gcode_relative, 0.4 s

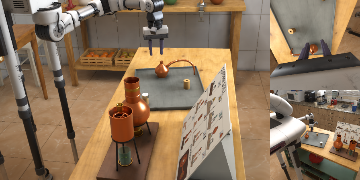R 680 173 1014, 0 0 -100, -90 -43 0, 38. Base. Camera 1115 -1192 1592, -33 81 -48, 94 34 -6

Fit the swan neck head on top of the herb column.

G91 G1 X-8.6 Y84.0 Z-41.6 A0.1 B0.0 C-5.6 S37.7
